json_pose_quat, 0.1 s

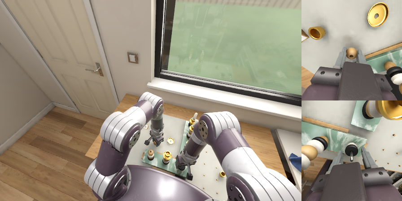R 282 -87 89, 0 0 -100, 43 -90 0, 58. L 386 109 45, -1 0 -100, -60 -80 1, 34. Base. Camera 19 26 901, 64 22 -74, 32 -95 0
{"right": {"position": [0.282, -0.087, 0.089], "rotation": [0.001, 0.975, 0.222, -0.002], "gripper": 0.058}, "left": {"position": [0.386, 0.109, 0.045], "rotation": [0.002, 0.948, -0.318, -0.004], "gripper": 0.034}, "base": [0.000, 0.000, 0.000]}

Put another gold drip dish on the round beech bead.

{"right": {"position": [0.292, -0.099, 0.128], "rotation": [0.001, 0.969, 0.248, -0.003]}, "left": {"position": [0.381, 0.083, 0.077], "rotation": [0.002, 0.942, -0.335, -0.004], "gripper": 0.000}}
